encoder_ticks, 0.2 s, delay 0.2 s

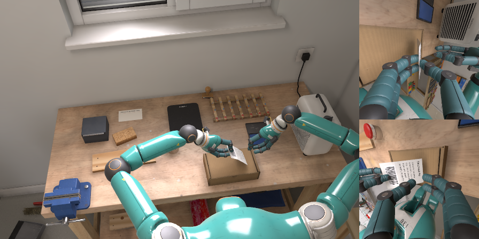R joints 79 77 -59 108 -63 70 -43, 434 -170 1036, 0 51 -86, -1 -86 -51, 13, tips 0 -15 146, 12 14 146, -12 14 146. L joints 86 50 -67 105 -73 47 -23, 434 -64 1041, 0 -74 -67, 1 -67 74, 0, tips 0 8 145, 12 -6 146, -12 -4 146. Torso joints 481. Base. Camera -310 202 2194, 64 -5 -77, -13 -99 -4
2941,2921,1371,3280,1330,2842,1558,13,0,-15,146,12,14,146,-12,14,146,3028,2619,1286,3247,1216,2580,1784,0,0,8,145,12,-6,146,-12,-4,146,481,0,0,2048

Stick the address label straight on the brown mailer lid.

2940,2905,1364,3288,1312,2828,1575,13,0,-16,145,12,15,146,-12,15,146,3002,2629,1277,3250,1220,2569,1705,0,0,-3,140,12,3,142,-12,5,142,481,0,0,2048
